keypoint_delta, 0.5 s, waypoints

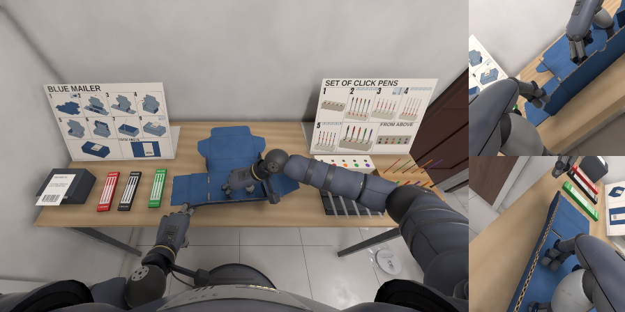R 16 653 304, -1 100 6, -100 0 -4, 52, tips 15 13 125, 24 79 125, 6 80 125, -10 40 66, -22 39 60. L -139 603 172, 3 95 31, -10 31 -95, 80, tips 15 1 125, 23 -94 125, 6 -93 125, -10 -40 66, -21 -39 59. Base. Head 0 54. Camera 671, 0 81 59, 100 0 0

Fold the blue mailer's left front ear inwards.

R501518500507499498498500498t501504499i500510500m500500500r500500500l500500500 L499531523502495515499505485t500492499i500506500m500506500r500500499l499499500 B500500500
